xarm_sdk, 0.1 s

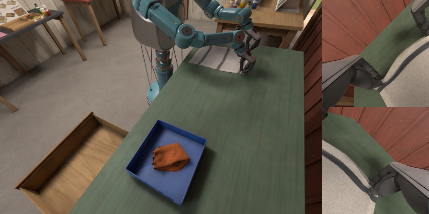R 656 -100 818, -3 0 -100, 100 4 -3, 2, tips 15 37 126, 21 55 127, 4 53 126. L 642 118 837, 0 0 -100, -100 0 0, 0, tips 15 -36 126, 22 -52 126, 4 -52 126. Base. Camera 657 -988 1437, -39 50 -77, 85 51 -10
right.set_servo_cartesian([656.1, -100.2, 817.6, -178.1, -0.1, 92.1])
right.set_gripper_position(20)
right.move_thumb(15.0, 36.5, 125.6)
right.move_index(20.9, 55.1, 126.5)
right.move_middle(3.7, 52.5, 125.8)
left.set_servo_cartesian([642.5, 118.0, 836.9, 179.9, -0.2, -90.0])
left.set_gripper_position(4)
left.move_thumb(14.7, -36.3, 125.5)
left.move_index(21.9, -51.7, 126.1)
left.move_middle(4.0, -51.7, 125.7)
base.move(0.0, 0.0, 0.0)

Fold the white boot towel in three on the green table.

right.set_servo_cartesian([651.1, -101.4, 815.1, -177.5, 0.1, 92.0])
right.set_gripper_position(0)
right.move_thumb(15.2, 44.3, 124.2)
right.move_index(20.9, 52.8, 125.5)
right.move_middle(3.8, 47.8, 125.5)
left.set_servo_cartesian([642.8, 118.0, 836.6, 179.9, -0.2, -90.0])
left.set_gripper_position(0)
left.move_thumb(16.5, -57.6, 118.5)
left.move_index(19.4, -37.4, 120.3)
left.move_middle(4.5, -45.6, 122.6)
